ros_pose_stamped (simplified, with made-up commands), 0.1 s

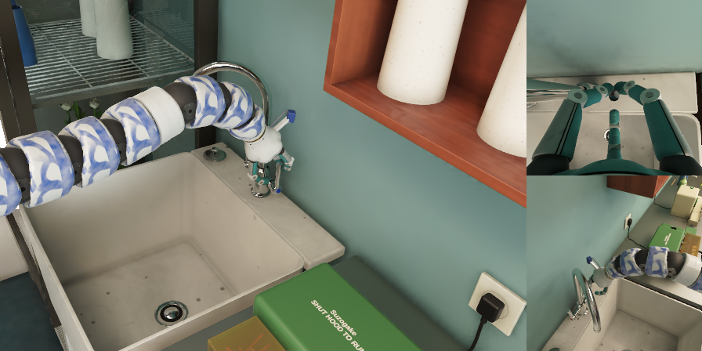R 952 326 985, 51 31 -80, -5 -92 -39, 29, tips 0 -10 148, 10 3 147, -40 23 147. Camera 667 -669 1650, 20 81 -56, 98 -20 7
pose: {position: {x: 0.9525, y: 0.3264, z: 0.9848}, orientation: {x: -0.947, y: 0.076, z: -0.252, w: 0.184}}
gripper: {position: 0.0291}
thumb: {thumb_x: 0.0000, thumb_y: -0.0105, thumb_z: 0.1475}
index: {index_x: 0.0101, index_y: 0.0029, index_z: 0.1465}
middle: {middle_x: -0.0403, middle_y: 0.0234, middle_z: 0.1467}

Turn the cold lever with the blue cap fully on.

pose: {position: {x: 0.9243, y: 0.3141, z: 0.9744}, orientation: {x: -0.955, y: 0.077, z: -0.232, w: 0.170}}
gripper: {position: 0.0130}
thumb: {thumb_x: 0.0000, thumb_y: 0.0053, thumb_z: 0.1389}
index: {index_x: -0.0041, index_y: 0.0001, index_z: 0.1400}
middle: {middle_x: -0.0406, middle_y: 0.0235, middle_z: 0.1468}
